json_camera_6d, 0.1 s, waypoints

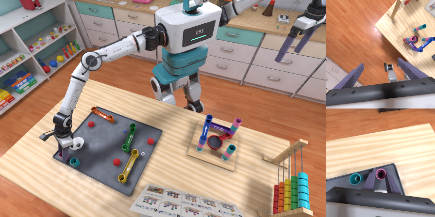R -542 258 911, -30 80 52, -70 -55 45, 32. L 576 -250 772, 2 62 78, -86 40 -30, 128. Base. Camera 899, -2 -62 -78
{"right": {"position": [-0.542, 0.258, 0.911], "rotation": [-0.652, 0.226, -0.724, -0.697, -0.555, 0.455], "gripper": 0.032}, "left": {"position": [0.576, -0.250, 0.772], "rotation": [0.503, 0.672, -0.544, -0.864, 0.403, -0.302], "gripper": 0.128}, "base": [0.000, 0.000, 0.000]}

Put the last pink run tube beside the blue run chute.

{"right": {"position": [-0.519, 0.214, 0.861], "rotation": [-0.652, 0.239, -0.720, -0.702, -0.549, 0.453], "gripper": 0.000}, "left": {"position": [0.576, -0.250, 0.772], "rotation": [0.503, 0.672, -0.544, -0.864, 0.403, -0.302], "gripper": 0.128}, "base": [0.000, 0.000, 0.000]}
